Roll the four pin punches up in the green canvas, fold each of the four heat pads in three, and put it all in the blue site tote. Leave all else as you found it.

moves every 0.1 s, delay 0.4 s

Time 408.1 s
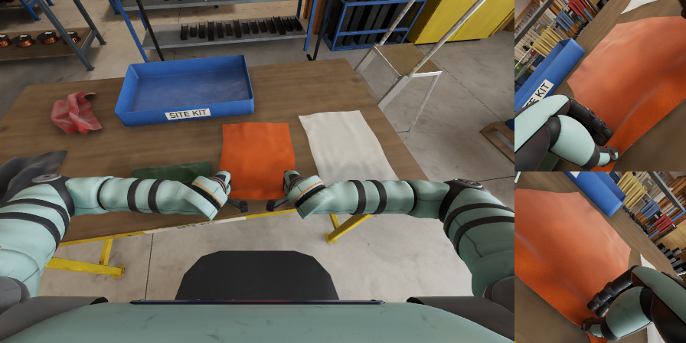C559 R522634314497600502501498600009t512525605i518546606m503547605e598588285 L477634314502600502499502400009t512476605i518454606m503453606e401586288 E500555

R501501499t502518495i498490496m500497498 Lt502480494i499508497m501503498
Rt503529489i497483492m501494496 L500502500t503470487i498515492m501506495
Rt504535483i497478488m501492494 Lt503469485i497518490m501508495
Li497518490
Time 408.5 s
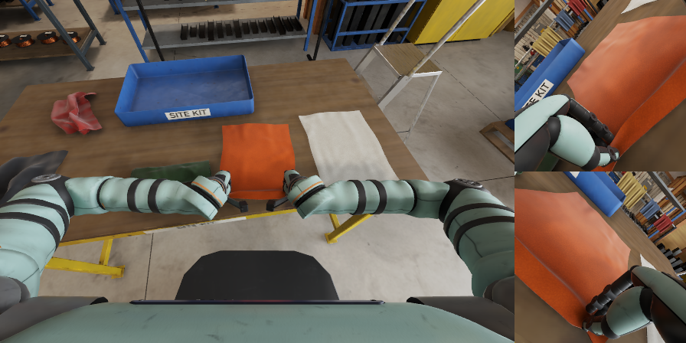C559 R522634314497600502501498600003t512526605i519542605m503542606e598588285 L477634314502600501499501400003t513476605i518460604m503460605e401586288 E500555

Rm500492495
L499502499
Lt504471485i498520489m501508496
hold
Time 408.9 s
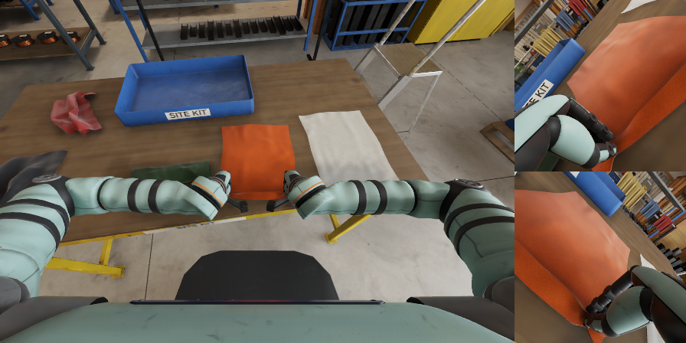C559 R522634314497600502501498600000t513530605i518539605m504540605e598588285 L477634314502600502499502400000t513471604i518460605m504461604e401586287 E500555

R500502500 Lt504471486m501508496
L500503499
R501501500
R501501501 L500502500m500509495
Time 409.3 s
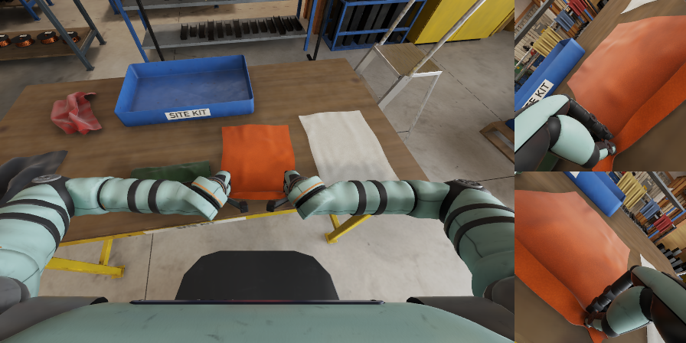C559 R522634314497600502501498600000t512530605i518540605m502540604e598588285 L477634314502600502499502400000t513470604i517460605m503461603e401586287 E500555

L500503501t504471485i497521488
R501502502 L500502501
L500502502
R500501502
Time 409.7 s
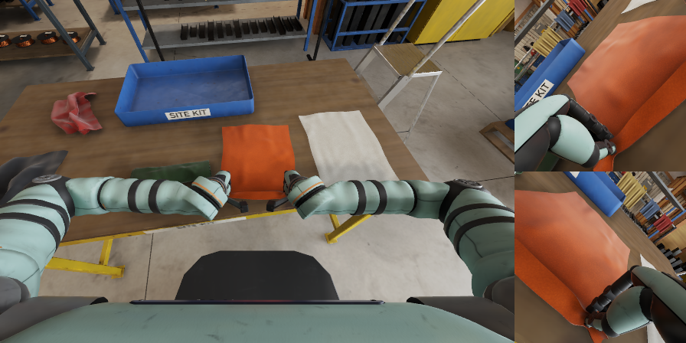C559 R522634314497600502501498600000t512531605i518540605m502539604e598588285 L477634314502600502499502400000t513469604i517459605m504461604e401586288 E500555

R500501502 L500502502t503470485
R501501502 L499502502
R501501502 L499502502
R500502502
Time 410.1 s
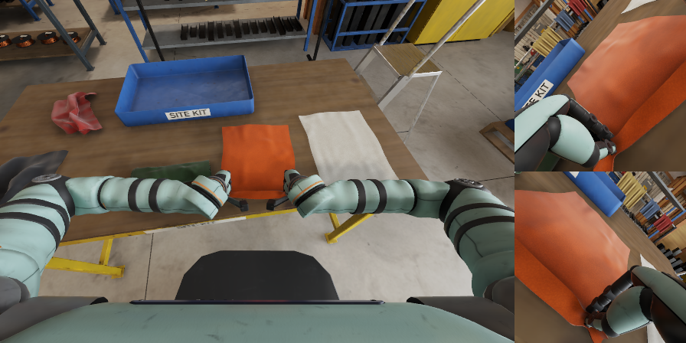C559 R522634315497600502501498600000t512531605i518540605m502539604e598588285 L477634315502600502499502400000t513469604i518460605m504462604e401586288 E500555

hold
R501501501
hold
hold
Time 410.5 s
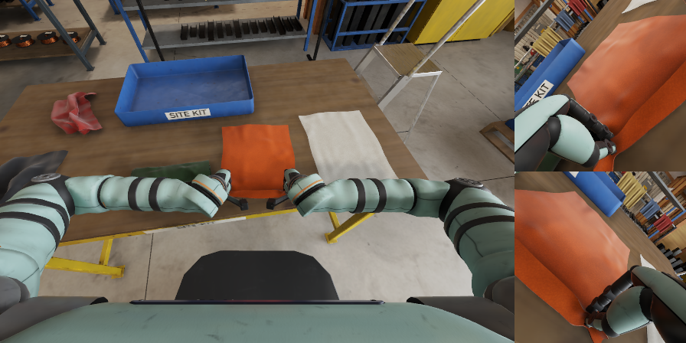C559 R522634316497600502501498600000t512531605i518539605m502539604e598588285 L477634316502600502499502400000t513469604i518459605m504462604e401586288 E500555

hold
R500502500
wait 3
R500500501 L500500501
R500498501499500500500 L500498502499500500500
R500495502498500500500 L500495502498500500500
R500493502497500500500 L500492502497500500500
R500492501497500500500 L500491501497500499500
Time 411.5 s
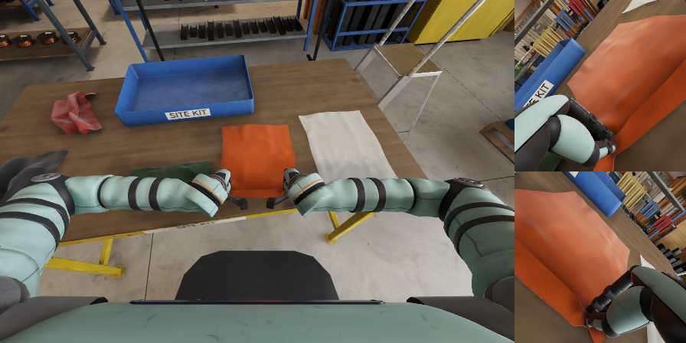C559 R522634316497600502501498600000t512531605i518539605m502539604e598588286 L477634316502600502499502400000t514469604i518459605m504461604e401586288 E500555

R500491501497500500500 L500492500497500499500
R500492501497500500500 L500493500
R500494501 L500494501498500500500
R500495501499500500500 L500495501498500500500
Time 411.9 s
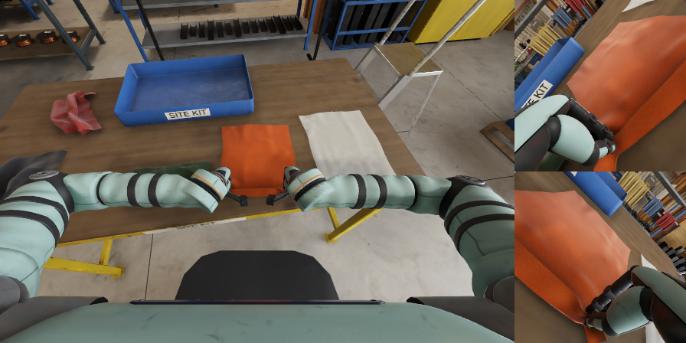C559 R522632316497600498501502600000t512531605i518540605m502539604e598586286 L477632316502600498499498400000t514468604i518459605m504461605e401584288 E500555

R501496500 L500496501
R501498500499500500500
R500498499
hold
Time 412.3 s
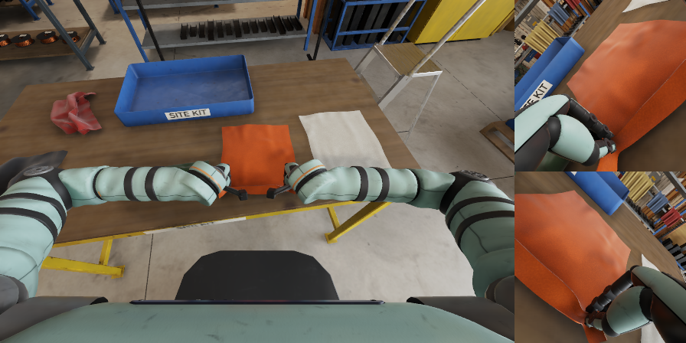C559 R522630317497600495501506600000t512531605i518540605m502539604e598585287 L477630317503600495499495400000t514468604i518459605m504461605e400583290 E500555

hold
hold
R500496501498500501500 L500496501497500499500
R500493503496499501500 L500492503495500499500
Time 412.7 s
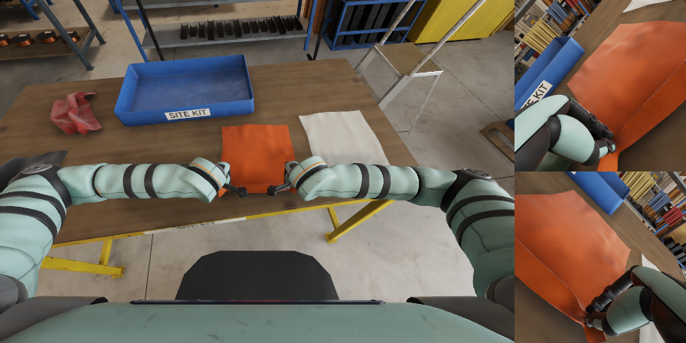C559 R522629317497600493501507600000t512531605i518540605m502539604e598584288 L477629317503600494499494400000t514468604i518459605m504461605e400582290 E500555

R500491505495499500500 L499490505494500500500
R500489508493500500500 L499489507493500500500
R500490509492500500500 L500489508492500500500
R500490509492500500500 L500490509491500500500
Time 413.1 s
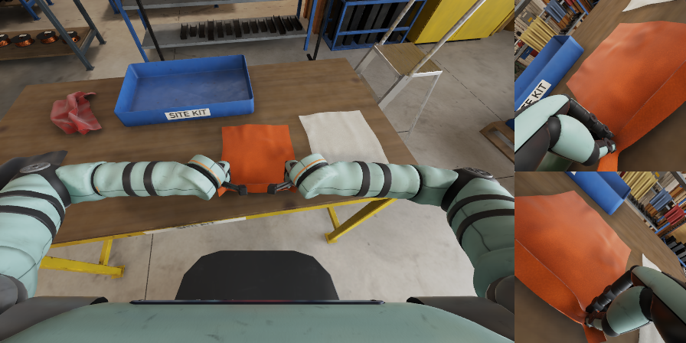C559 R522628318496600491500509600000t512531605i518540605m502539604e598583288 L477628318504600491499491400000t514468604i518459605m504461605e400581290 E500555

R500491510492499500500 L500491510491500500500
R500492511492499500500 L500492510492500500500
R500493512492500500500 L500493511492500500500
R499494512492500500500 L499494512492500499500
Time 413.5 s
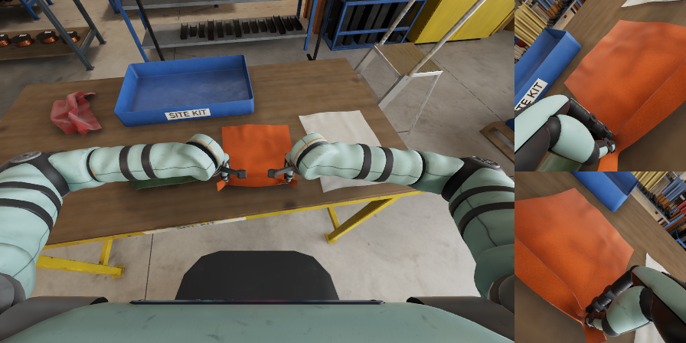C559 R522624321496598480500520598000t512531605i518540605m502539604e597579291 L476624321503598480499480402000t514468604i518459605m504461605e400577293 E500555

R499496513492499500500 L499496513492500499500
R499498513492499500500 L499498513492500500500
R499500513492499501500 L500501513492500500500
R500503514492499501500 L500503513492500500500
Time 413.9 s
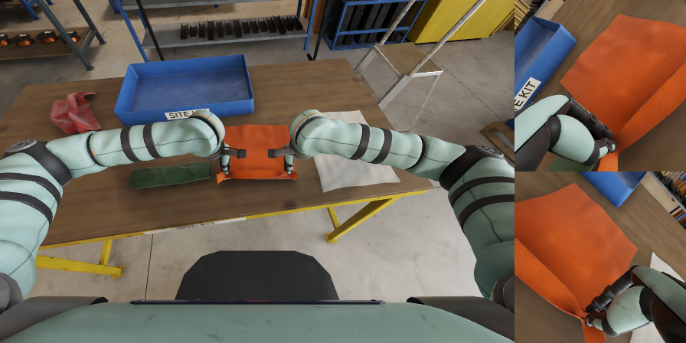C559 R522621326497595467499533595000t512532604i518540605m502540604e596574295 L476621326503594467499467406000t514468604i518459605m504461605e402572296 E500555

R500504514492499500500 L500504513492500500500
R500505513492500500500 L499505513492500500500
R499506512493500500500 L499506513493500500500
R499507512494499499500 L500507512494499500500
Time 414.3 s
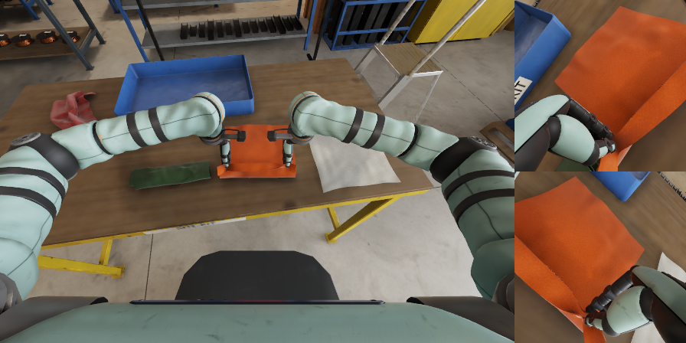C559 R522621332497589455497545589000t512532604i518540605m502540604e592572298 L476621331504589455499455411000t514467604i518459605m504461605e405570299 E500555

R500508512494499499500 L500508511494499500500
R500509511495500500500 L499509510494500500500
R500509510496500500500 L499509510496500500500
R500508508497499500500 L500508508497500500500
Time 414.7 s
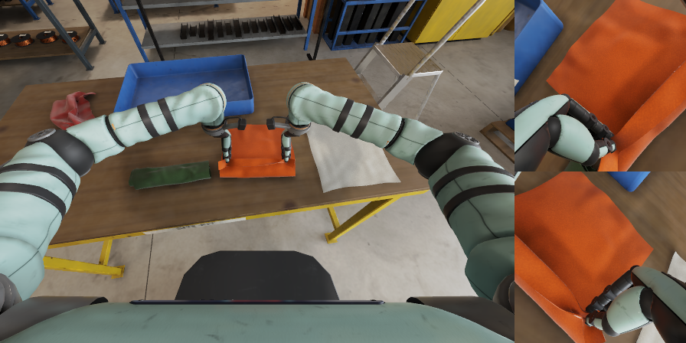C559 R521624338497583444497556583000t512532604i518540605m502540604e587573300 L476624337504583444499444417000t514467604i518459605m504461605e410571301 E500555

R499506505498499500500 L500506505498500500500
R500504503499500500500 L500504503499500500500
R500502501499500500500
R500499499500500500500
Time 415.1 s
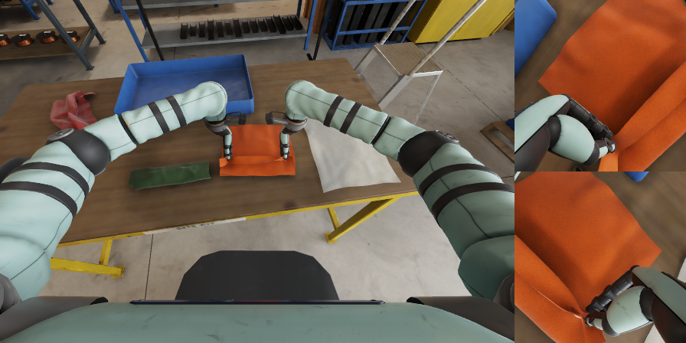C559 R521629343498578437496563578000t512532604i518540605m502540604e580574302 L476629342504577437499437422000t514467604i518459605m504461605e416572303 E500555

hold
hold
hold
Rt504527486i497482490m502495496 Lt502476488i497519490m500507496
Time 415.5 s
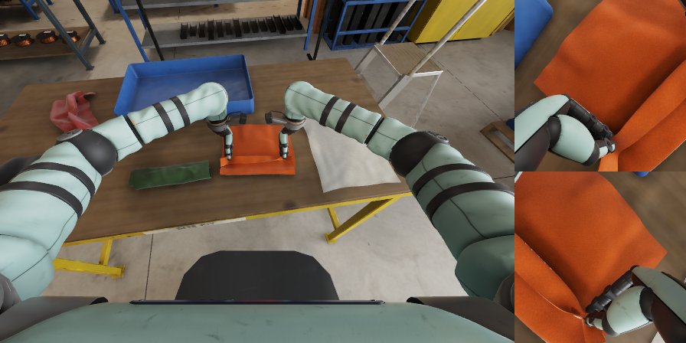C559 R521631344498576435496565576000t512532604i518540605m502540604e577575303 L476631343504576435499435424000t514467604i518459605m504461605e419573303 E500555

Rt503512495i499499499m501504500 Lt500490496i499504497m500496499
Rt501492500i500515502m500513501 Lt499508500i500487500m499487500
Rt501485501i500515500m500515501 Lt498515501i500482500m499483501
Rt501482501i499519499m501515500 Lt498518501i499482499m498485500
Rt500488501i500512499m501511501 Lt499512501i499488500m499488501
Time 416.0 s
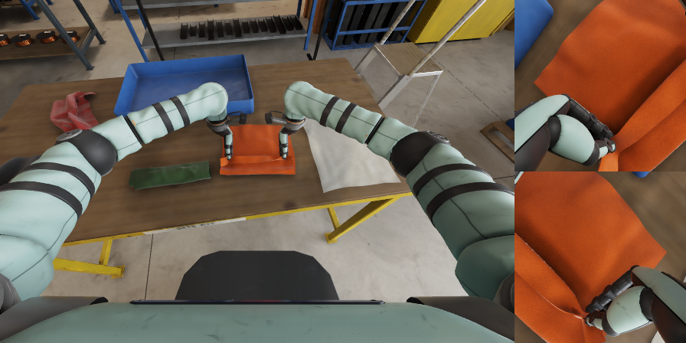C559 R521631344498577436496564577000t512532604i518541605m503541604e577575303 L476631343504576436499436424000t514467604i518458605m505461605e419573303 E500555

R500499499t500496500i500506500 Lt500504500i499496500
hold
Ri500499500m500502500 Li500501500
Lm500497500
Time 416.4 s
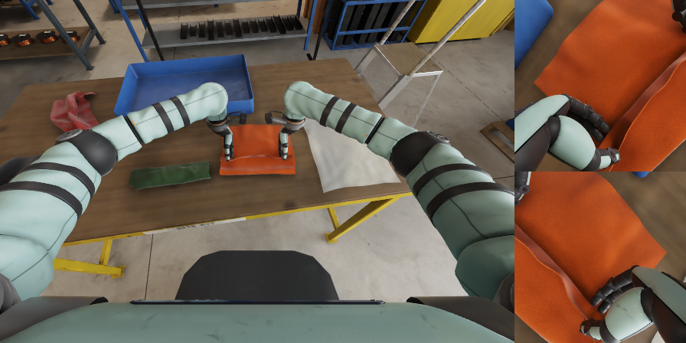C559 R521631344498577436496564577025t513520605i518558605m503556605e577575303 L476631343504576436499436424025t512480604i518441605m504444605e419573303 E500555

hold
R500498499m500503500
L499498500
R500497500 L499497500m500497501
Rm499502501 L500497500m500497501
R500498500
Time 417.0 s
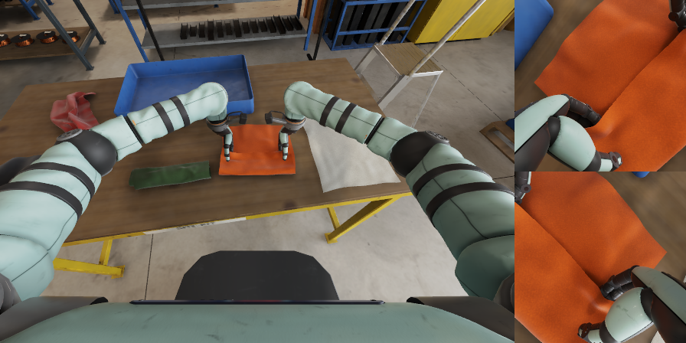C559 R521631345498577436496564577030t513518605i518561605m504559605e577575303 L476631344504576436499436424029t513482604i517439605m503441605e419573304 E500555

R501497501m500499500 L500498500
R501497501 L500497501
R500497501 L500497501
R500497501 L500497501m500501500
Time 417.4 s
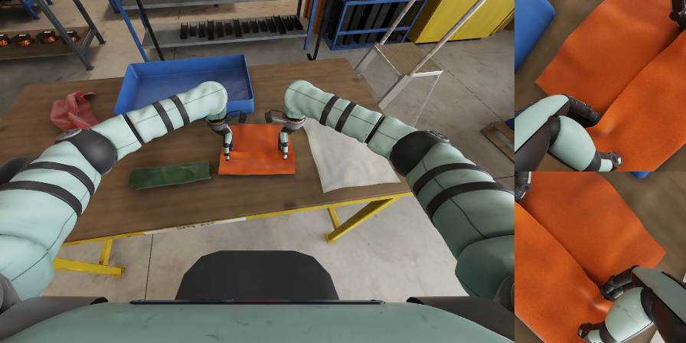C559 R521630345498577436496564577031t513518605i518561605m503562605e577574303 L476630344504576436499436424030t513482604i517439605m503438605e419573303 E500555

R500495501 L500495501
R500493502 L500493501
R500491502 L500491502m500501499
R500489503 L500489504
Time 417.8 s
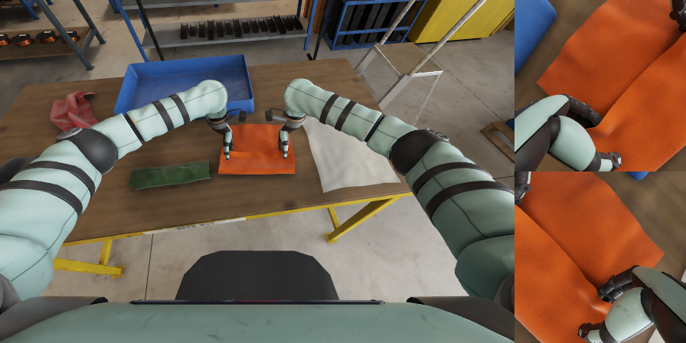C559 R521630346498577436496564577030t513518605i518561605m503561605e576574303 L476630345504576436499435424031t513482604i517439605m503437606e419573304 E500555

R500487505 L500487505m500501500
R500486505 L500486505
R500486505 L500486505
R500487504 L500488504
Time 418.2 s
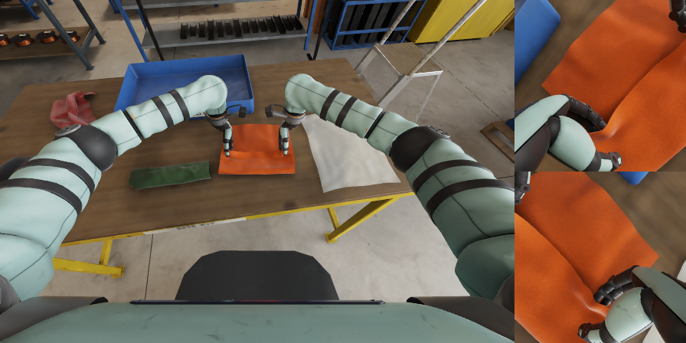C559 R521627347498577436496564577030t513518605i518561605m504561605e576572304 L476627346504576436499436424030t513482604i517439605m503439605e420571304 E500555

R500491502 L500492502
L500495500
hold
hold
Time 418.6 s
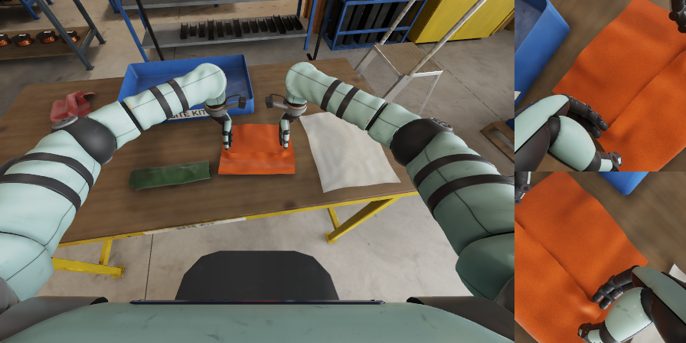C559 R521622350498577436496564577030t513518605i518561605m504561605e575569305 L476621349504576436499435424030t513482604i517439605m503439605e421568306 E500555

hold
R500498502503500500500 L500498503503500500500
R500498507507500500500 L500498507506499500500
R500498511510500500500 L500498510509499500500
R500497513512501500500 L500498512512500501500
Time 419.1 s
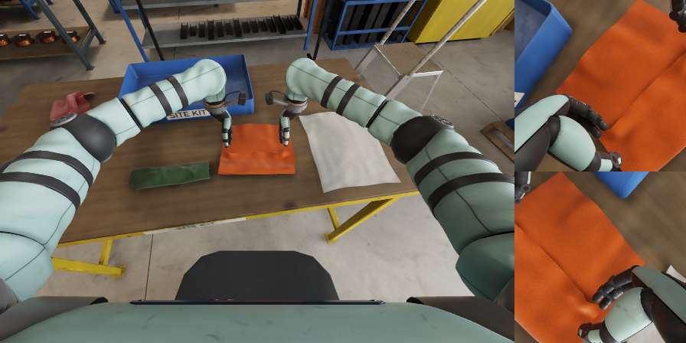C559 R521620350498577436496564577030t513518605i518561605m504561605e574568306 L476620349504576436499435424030t513482604i517439605m503439605e421567306 E500555

R500497513513501499500 L500497513513500501500
R500498513513500499500 L500497513513499500500
R500499514513500500500 L499498513513499500500
R499498514513501500500 L499499513513500501500
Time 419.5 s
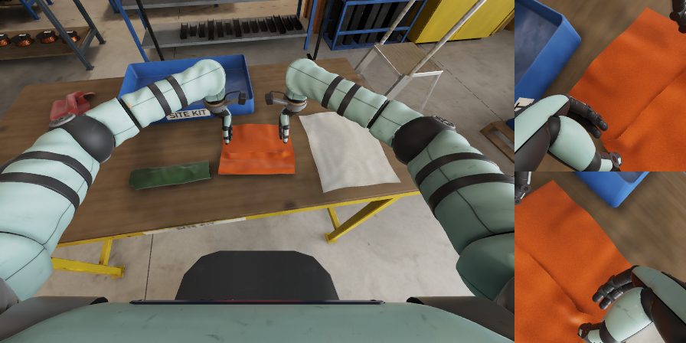C559 R521620355498583445496555583030t513518605i518561605m504561605e575568306 L476620354504583444500444417030t513482604i517439605m503440605e420567306 E500555

R499498513513501500500 L500499513514500501500
R500499513513500500500 L500499513514500501500
R500501515513500500500 L499502515515499501500
R499505517514500500500 L499505516516499500500
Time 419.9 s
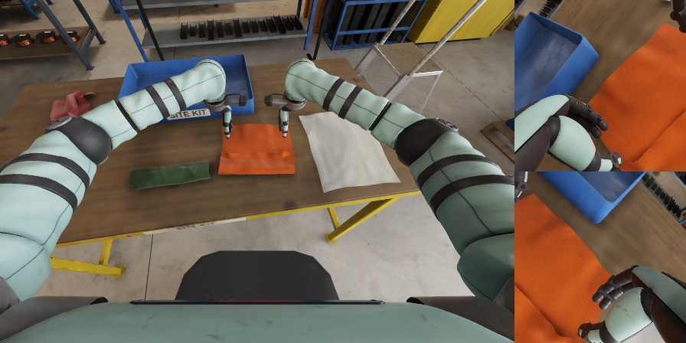C559 R521620362498593462497538593030t513518605i518561605m504561605e577569305 L476620361504592461501461408030t513482604i517439605m503440605e419568306 E500555

R499508516514500500500 L499508516516500500500
R499510514513500500500 L499510514515500501500
R499512511510501500500 L499512510512500501500
R500514507506501500500 L500513506508500500500
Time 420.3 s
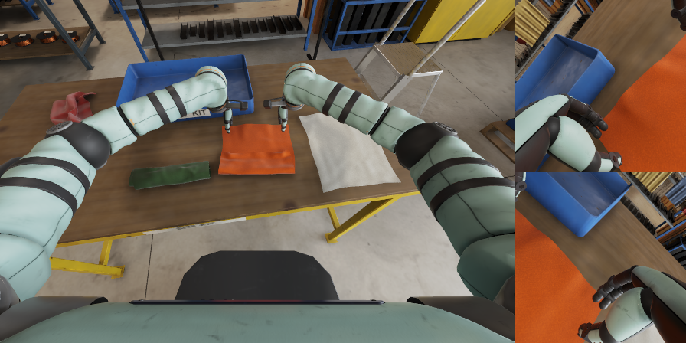C559 R521621370499598481498519598030t513518605i518561605m504561605e577570304 L475621369503598483502482402030t513482604i517439605m503440605e418569305 E500555

R500513502503500501500 L500514502
R500512499 L500513499
R500510499 L500510499
R500507499 L500507499
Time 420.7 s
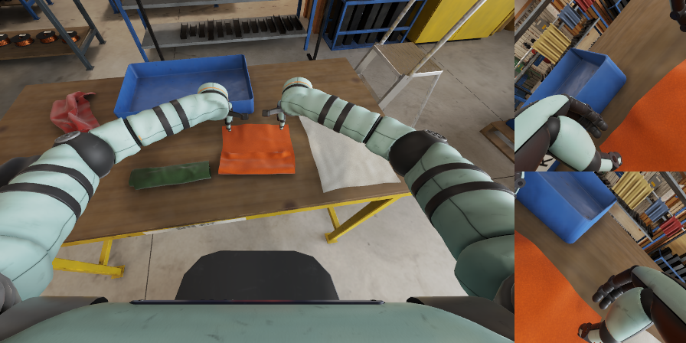C559 R521627377499600498498502600030t513518605i518561605m504561605e576574303 L475627375502600502502502400030t513482604i517439605m503440605e418574303 E500555

R500503498 L500503498
R500500498
hold
hold
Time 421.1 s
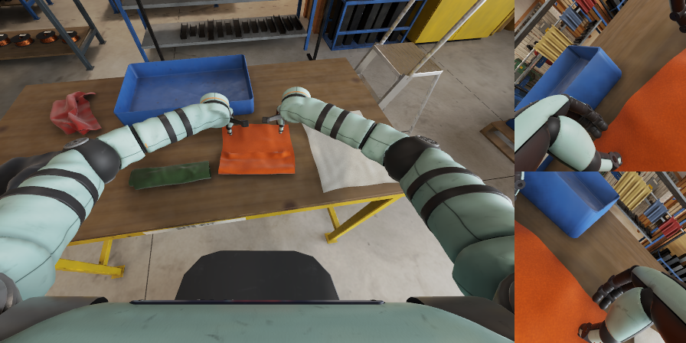C559 R520632378498600499498501600030t513518605i518561605m504561605e575577302 L475632376502600504502503400030t513482604i517439605m503440605e419577302 E500555

hold
L500499499
R500500499 L500500499
R500501499 L500501499
R500501499 L500502499
R500502499 L500502499
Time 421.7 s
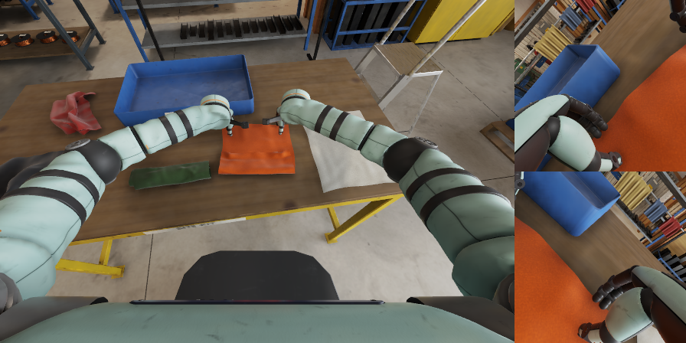C559 R520633378498600499498501600030t513518605i518561605m504561605e574578302 L475633376502600504502504400030t513482604i517439605m503440605e419578301 E500555

R500502499 L500503499
hold
hold
R500503499m500500501 Lt501501501
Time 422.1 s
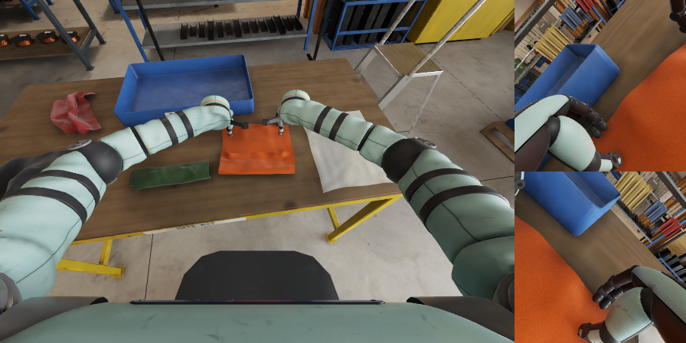C559 R520634378498600499498501600030t513518605i518561605m504561605e574578302 L475634376502600504502504400030t512482604i517439605m503440605e419578302 E500555

hold
R500502499 L500502500
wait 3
Rt500506499i500496500m500495500 Lt501495500i500504500m500505500
Rt500506500
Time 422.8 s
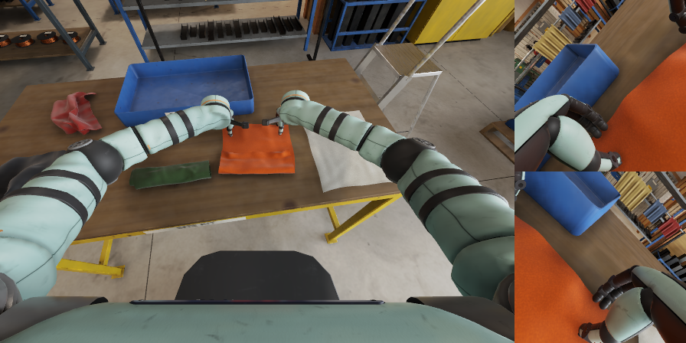C559 R520634378498600500498500600030t513518605i518561605m503561605e574578303 L475634377502600503502503400029t512482604i517439605m503440605e420578302 E500555

Ri500495500 Lt501495500i500504500m500505500
R501501499t500504500i500495500m500496500 Lt501494500i500505500m500506500
R501502499t500504500m500496500 Lm500506500
Rt500505500i500495500m500496500 Lt501495500i500505500m500506500
Rt500505500i500495500m500496500 Lt501494500i500505500m500506500
Rt500506500i500495500m500496500 Lt501494500i500505500m500506500
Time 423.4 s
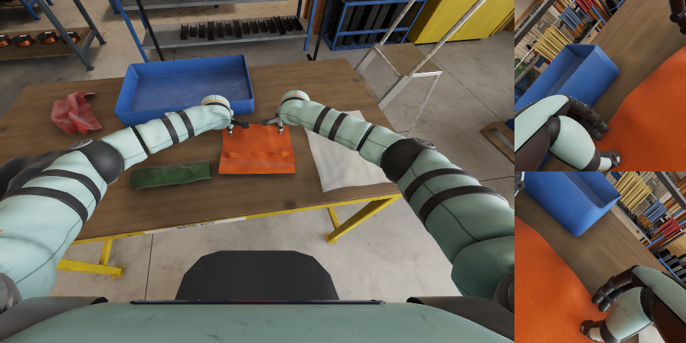C559 R520634378498600500498500600022t513522605i518557605m503556605e574578303 L476634377503600503502503400024t512480605i517443605m503444605e420578302 E500555

Rt500506500i500495500m500496501 L499502500t501493500i500505500m500506500
Rt500506500i500495500m500496501 Lt500493499i500505500m500506499
Rt500506499i500494500m500495500 Lt500492499i500505500m500506499
Rt500507499i500494500m500495500 L499503499t500493499i500505500m500506500
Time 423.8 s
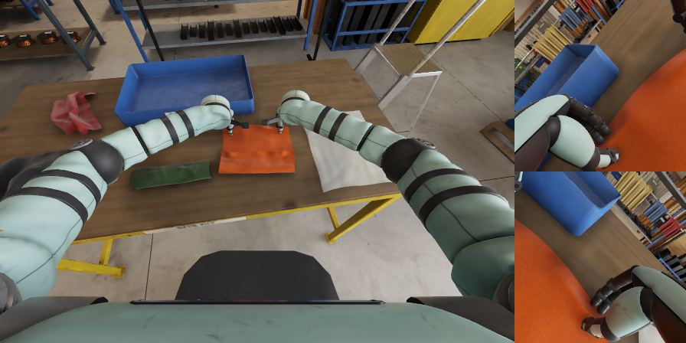C559 R520634378498600500498500600014t513526605i518552605m503552605e574578303 L476634377503600503502503400015t512477605i517448605m503450606e420578302 E500555

R501502499t500506500i500494500m500495500 Li500506499m500505500
Rt500506500m500495500 Lt500499500i500506499
Rt500502499i500498499m500494499 Li500506498m500500499
Rt500510497i500493498m500497499 Lt501492498m501503499
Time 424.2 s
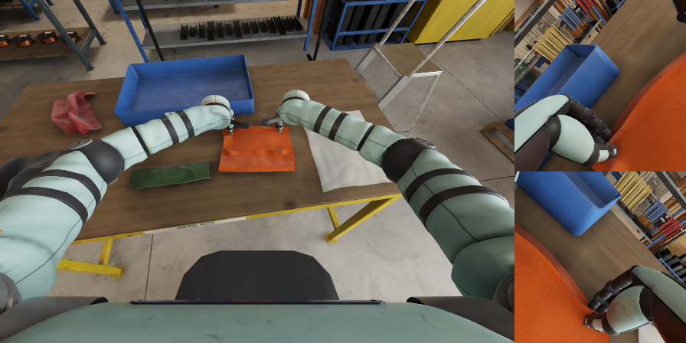C559 R520634378498600500498500600003t513531605i518547606m504547605e574578303 L476634377503600503502503400002t512471605i517454606m503457605e420578302 E500555

R501502499t502523491i498485494m500493496 Lt502480493i499511495m501507497
Rt504534484i497479489m501491494 L499502499t504470486i498518491m501511495
Rt504537481i496478488m501489493 Lt504467483i497520489m501512493
R501502498t504536482 L499503497
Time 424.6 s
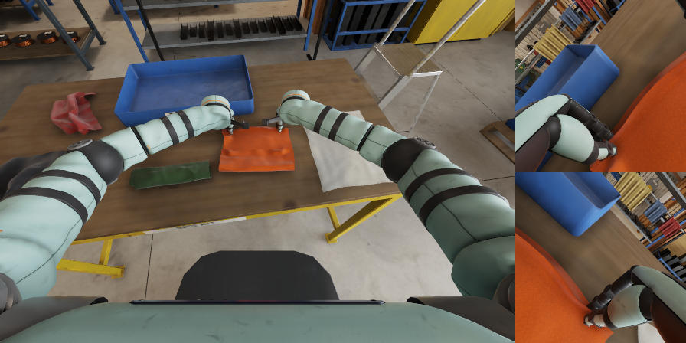C559 R520634378498600500498500600000t513532606i518544606m503543606e574578303 L476634377503600504502504400000t512470605i518457606m503460606e420578302 E500555

R501502497m500489494 L499503496
R501502496 L499502496
R501503496i496477488 L499503496
R502503496 L499503496
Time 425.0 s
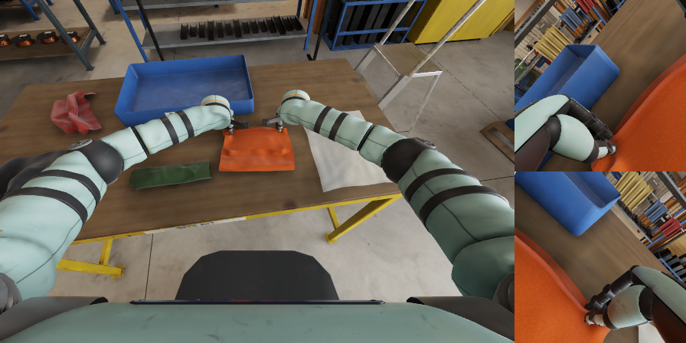C559 R520634378498600499498501600000t513534605i520542605m505543605e574578302 L476634376503600504502504400000t513469605i518458605m504460606e420578302 E500555

R502503495 L499503495
L499503495
R501503496 L499503496
R501503495 L499503496
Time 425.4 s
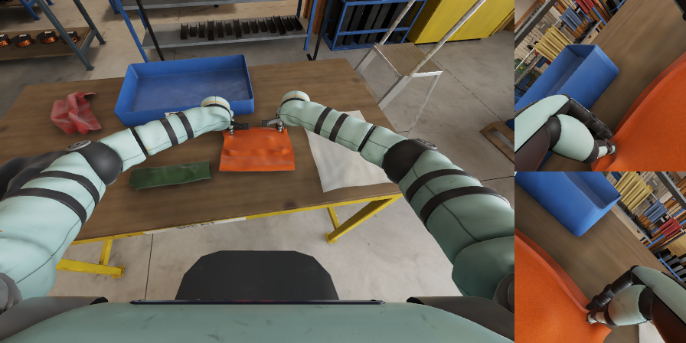C559 R520634377498600500498500600000t512536605i518543606m501542605e575579302 L476634375503600504502504400000t513468605i518458605m503460605e419579301 E500555

R502502496
hold
L498503498
hold
